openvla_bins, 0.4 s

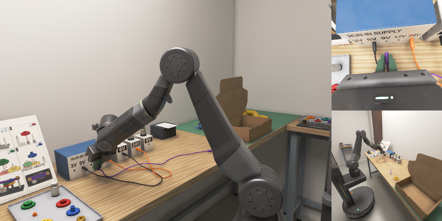R -284 230 1038, -35 76 55, 71 -17 68, 10. Base. Camera 476, -4 -98 -20

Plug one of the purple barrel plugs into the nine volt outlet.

127 128 129 128 128 127 1 128 128 128
